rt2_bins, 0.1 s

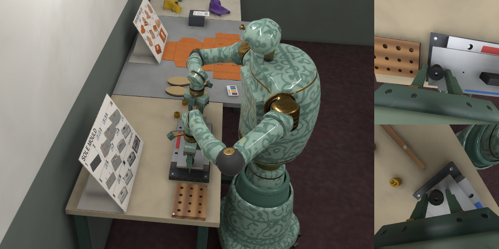R 340 -154 93, 0 0 -100, -77 63 0, 43. L 407 162 94, 1 -1 -100, -29 -96 1, 43. Base. Camera 623 1417 1262, -12 -78 -61, -99 13 4

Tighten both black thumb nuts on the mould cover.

0 128 128 127 128 128 164 197 129 128 128 128 128 164 198 128 128 128
